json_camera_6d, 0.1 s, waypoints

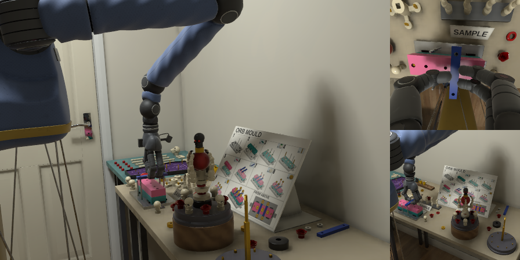R -164 180 1589, 1 98 18, 39 16 -91, 11, tips 0 -18 158, 15 16 159, -15 16 159. Base. Camera 505, -5 -99 -15
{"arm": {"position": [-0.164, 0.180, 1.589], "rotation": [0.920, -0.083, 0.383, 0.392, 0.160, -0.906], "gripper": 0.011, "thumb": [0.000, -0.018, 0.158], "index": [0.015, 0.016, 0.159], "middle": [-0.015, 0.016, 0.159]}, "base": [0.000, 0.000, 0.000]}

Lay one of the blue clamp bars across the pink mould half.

{"arm": {"position": [-0.163, 0.184, 1.589], "rotation": [0.922, -0.094, 0.375, 0.386, 0.159, -0.909], "gripper": 0.000, "thumb": [0.000, 0.001, 0.146], "index": [0.015, 0.000, 0.151], "middle": [-0.015, -0.001, 0.150]}, "base": [0.000, 0.000, 0.000]}
